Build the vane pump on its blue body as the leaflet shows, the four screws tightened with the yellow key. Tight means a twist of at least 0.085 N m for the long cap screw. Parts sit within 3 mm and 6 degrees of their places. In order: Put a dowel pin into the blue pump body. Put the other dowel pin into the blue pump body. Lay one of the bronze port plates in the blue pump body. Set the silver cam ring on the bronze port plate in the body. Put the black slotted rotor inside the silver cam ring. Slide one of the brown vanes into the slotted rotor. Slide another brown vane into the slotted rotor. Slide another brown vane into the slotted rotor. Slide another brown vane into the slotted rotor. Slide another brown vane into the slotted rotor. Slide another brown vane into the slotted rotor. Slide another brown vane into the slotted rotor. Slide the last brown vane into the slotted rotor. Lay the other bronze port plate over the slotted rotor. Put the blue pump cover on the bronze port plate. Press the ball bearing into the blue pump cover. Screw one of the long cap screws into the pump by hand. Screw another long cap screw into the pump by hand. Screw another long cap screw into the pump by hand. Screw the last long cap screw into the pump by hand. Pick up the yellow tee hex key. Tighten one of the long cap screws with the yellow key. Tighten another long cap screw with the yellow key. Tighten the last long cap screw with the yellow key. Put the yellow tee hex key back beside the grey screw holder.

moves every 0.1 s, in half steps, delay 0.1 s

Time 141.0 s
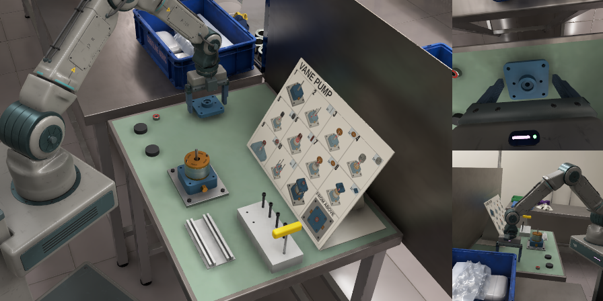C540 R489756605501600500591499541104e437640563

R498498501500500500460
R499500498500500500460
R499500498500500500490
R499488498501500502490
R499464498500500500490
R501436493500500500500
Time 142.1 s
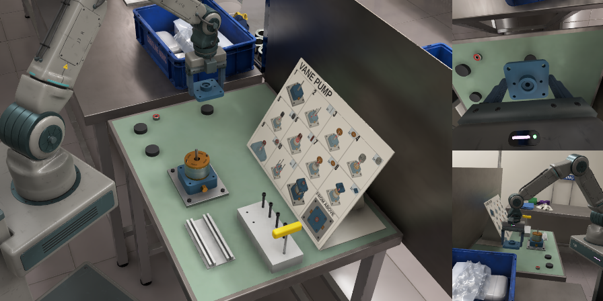C540 R488735598501600501591499541086e432626552

R493458400
R495470395e478458444
R494482393
R494492391
R493496390
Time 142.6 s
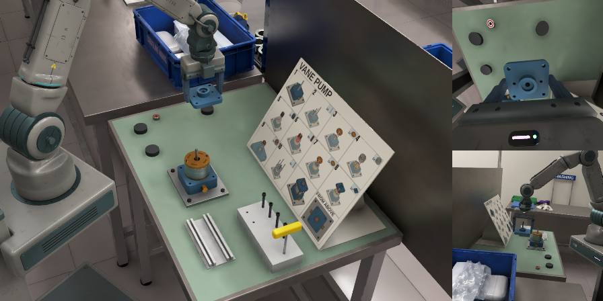C540 R487725569501600501591499541086e425612533

R494498391
R494498391
R494498391
R494498398
R494500411
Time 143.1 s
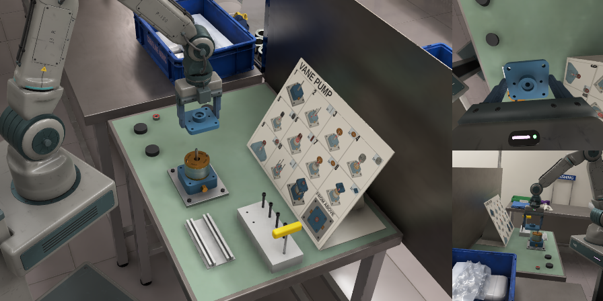C540 R485725540501600500591499541086e422607519

R495502430
R496504447499500503500
R499506463
R499508478
R500508489
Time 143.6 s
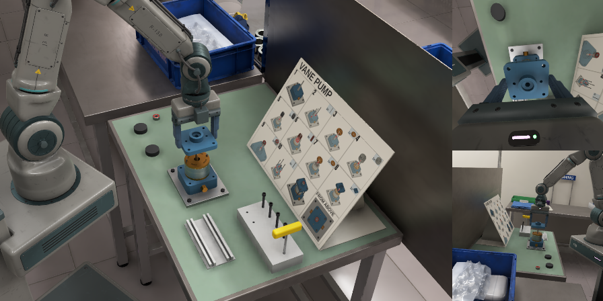C540 R485726524500600500591500541086e422606515

R500506496
R499504498
R500502500
hold
hold
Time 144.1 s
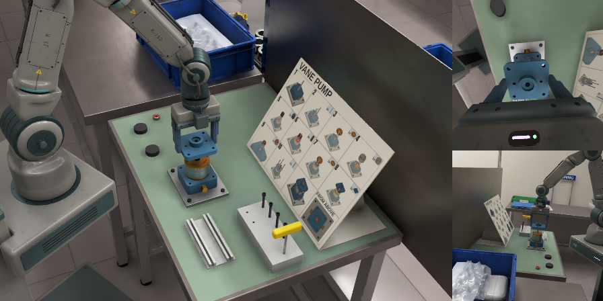C540 R484728523500600500591500541086e423606515

hold
R498504501
R498512501501500497500
R500522500
R500526500
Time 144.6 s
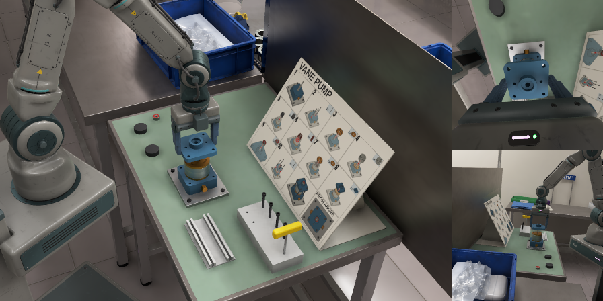C540 R484730523501600500591499541086e425607516

R500526500
R500524500499500498500
R500518500
R500514500
hold
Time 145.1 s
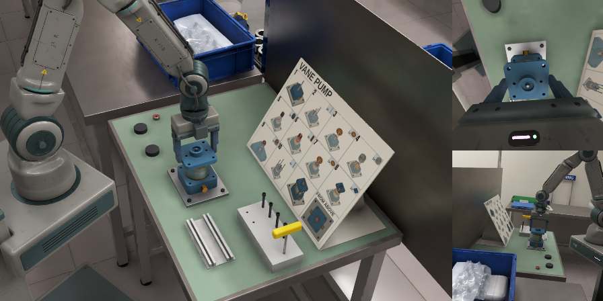C540 R485736524502600500591499541086e429609518

hold
hold
R500502500
R500506500
hold
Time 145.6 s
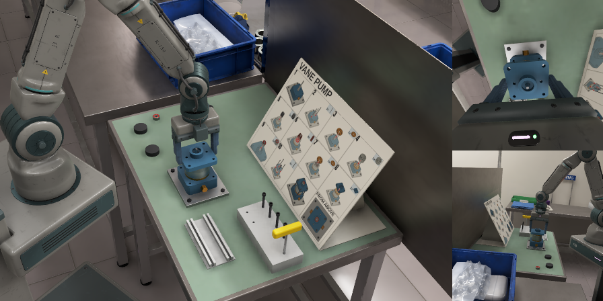C540 R485738524502600500591499541086e430610518

hold
hold
R500500500500500500511
hold
hold
hold
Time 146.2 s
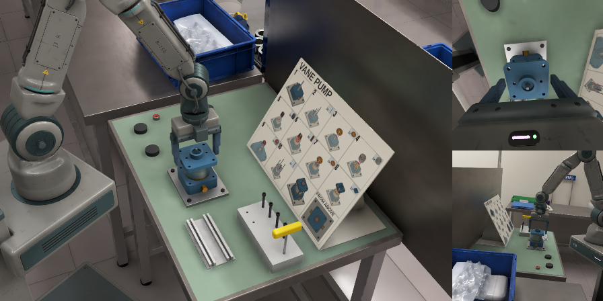C540 R485738523501600500591499541097e430610518

R498488501
R495468504
R488452523500506500460
R478446549500514500460
R467456574501522502460
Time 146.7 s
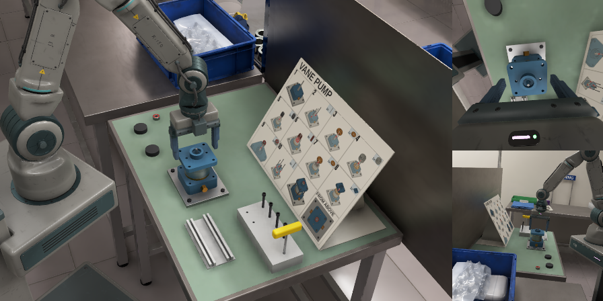C540 R483730527502600500592498538067e422606517

R459476586501526502479
R455494592500528500500
R452500595498530501500
R453500597500530500500
R455500596501530502500e480506539
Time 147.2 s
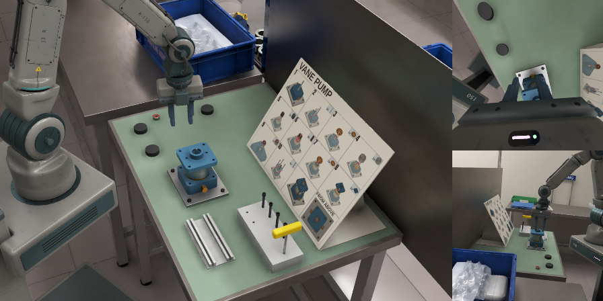C540 R473726548501600500599499517036e415605521

R454502595501530502500
R453504597500528500500
R454510595500528500500
R456516594501530502500
R458530588501530502500
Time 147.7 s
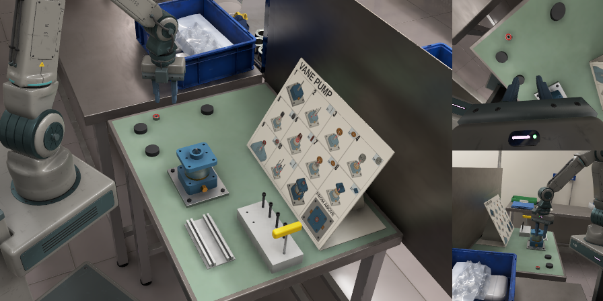C540 R459727576501600500599499488036e411609535

R460548583500530500500
R467566569500528500500
R474580551502528499500
R486580528502524499500
R494568511500520500500
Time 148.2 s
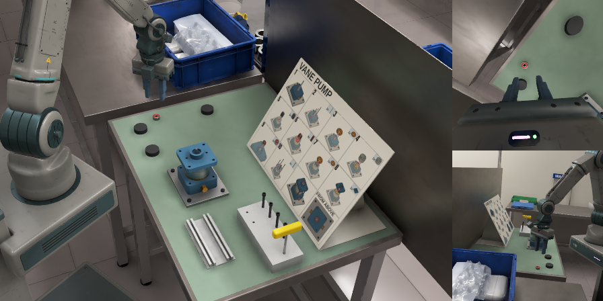C540 R450743594500600500593500462036e411619553

R499550503500514500500
R500534500502508499500
R502520499
R502514499501502502500
R500508500
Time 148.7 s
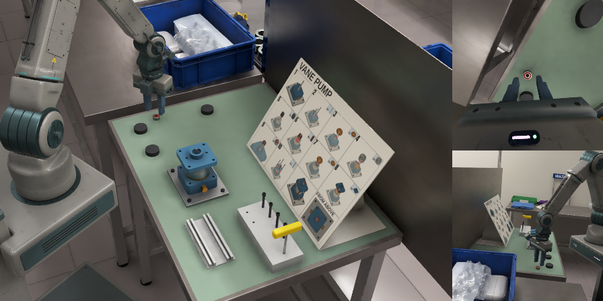C540 R450754595501600500589500454036e413624558

R500502500500500500500
hold
hold
hold
R498510501
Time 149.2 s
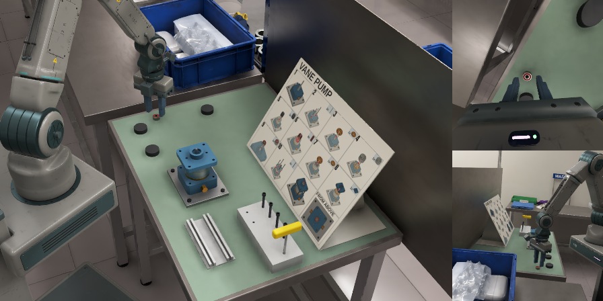C540 R450755595500600500589500453036e414624558

R499518503
R502522504
R501518502
R500510500
hold
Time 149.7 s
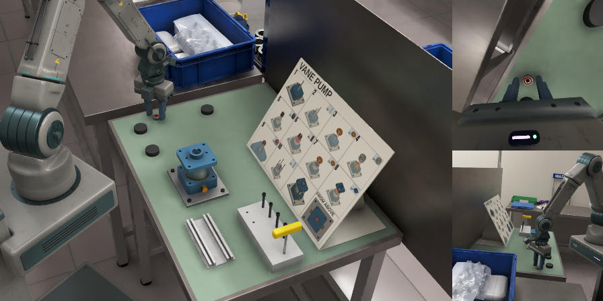C540 R450759595500600500589500454036e416627561

hold
R500500500500500500464
hold
hold
hold
R502496499
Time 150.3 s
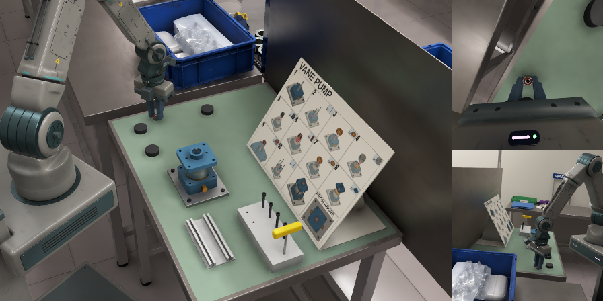C540 R450759595500600500589500454020e416627561

R502476499e485488491
R501450497500502500500
R501422493500510500500
R506406484500518500500
R516404467500522500500
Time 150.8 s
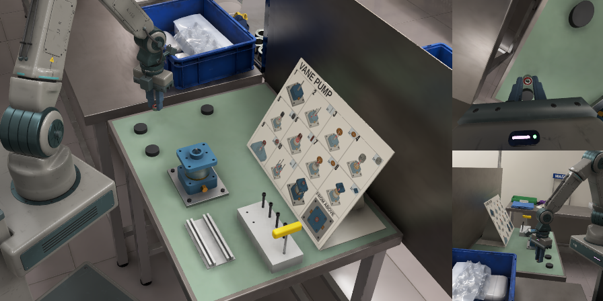C540 R450747594500600500586500449020e411622556

R524410450500524500500
R534426433498526501500
R539442419498528501500
R543460409500528500500
R545472404500526500500
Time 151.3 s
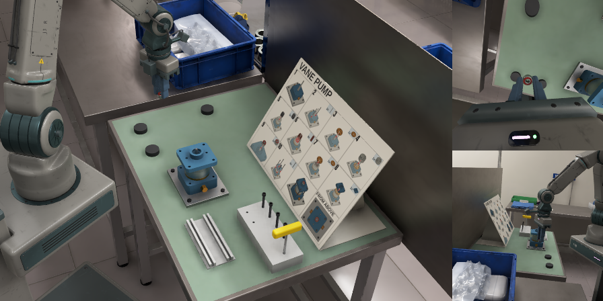C540 R458727578500600500572500431020e407610538

R548484400498526501500
R549492402498526501500
R549498402500526500500
R549498402499526498500e513496481
R548500400499528498500
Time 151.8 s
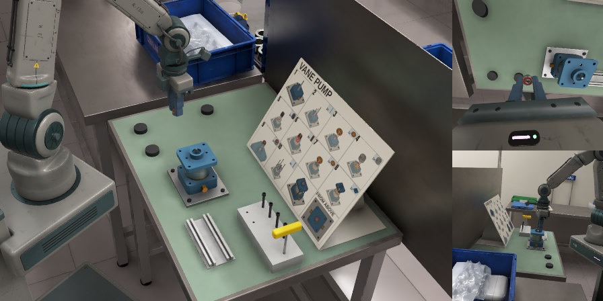C540 R472724549500600500551500414020e411606526

R545500404500526500500
R542502412500524500500
R537502425498520501500
R528504444497516499500
R521506458499510498500
